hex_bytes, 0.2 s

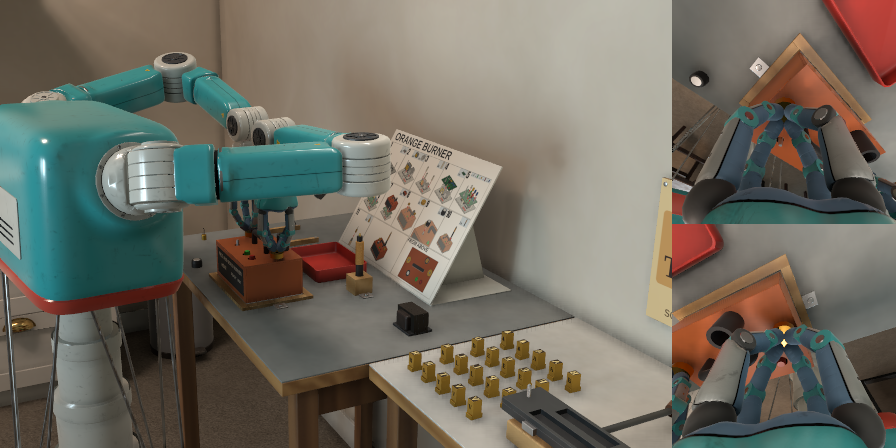R -114 524 1547, 0 100 0, -68 0 -73, 6, tips 0 -10 123, 10 0 123, 0 10 123, -10 0 124. L -179 525 1681, 0 100 0, 91 0 42, 7, tips 0 10 123, 10 0 124, 0 -10 124, -10 0 124. Base. Camera 638, 0 30 95, 100 0 0

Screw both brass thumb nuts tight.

80080080080B7FA318F258008008008008008008008008008008008008057FF8017FE805319F2A800800800800800800800800800800800800800800800
